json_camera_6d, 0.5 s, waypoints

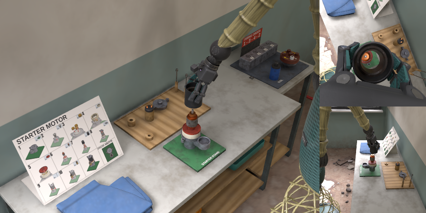R 142 -58 1768, -45 73 52, -13 -62 77, 78. Camera 1358, 0 -78 -62
{"arm": {"position": [0.142, -0.058, 1.768], "rotation": [-0.886, -0.279, -0.370, -0.127, -0.622, 0.772], "gripper": 0.078}}

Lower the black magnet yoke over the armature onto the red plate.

{"arm": {"position": [0.139, -0.039, 1.761], "rotation": [-0.885, -0.277, -0.375, -0.134, -0.620, 0.773], "gripper": 0.066}}
